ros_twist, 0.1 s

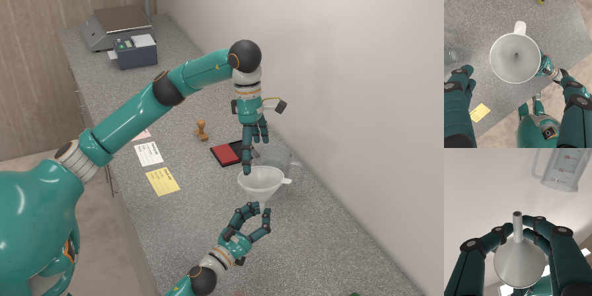R 581 292 1076, 33 92 23, -90 38 -21, 10, tips 0 -14 145, 12 12 146, -12 14 147. L 547 309 1245, 18 -10 -98, 7 -99 12, 126, tips 0 76 145, 12 -74 147, -12 -74 146. Camera 779 -524 1914, -28 74 -61, 93 36 1

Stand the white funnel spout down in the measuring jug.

right_twist: {linear: {x: 0.000, y: 0.000, z: 0.000}, angular: {x: 0.00, y: 0.00, z: 0.00}}
right_gripper: {position: 0.001}
right_thumb: {thumb_x: 0.000, thumb_y: 0.000, thumb_z: 0.000}
right_index: {index_x: 0.000, index_y: 0.000, index_z: 0.000}
right_middle: {middle_x: 0.000, middle_y: 0.000, middle_z: 0.000}
left_twist: {linear: {x: 0.000, y: 0.000, z: 0.000}, angular: {x: 0.00, y: 0.00, z: 0.00}}
left_gripper: {position: 0.126}
left_thumb: {thumb_x: 0.000, thumb_y: 0.000, thumb_z: 0.000}
left_index: {index_x: 0.000, index_y: 0.000, index_z: 0.000}
left_middle: {middle_x: 0.000, middle_y: 0.000, middle_z: 0.000}
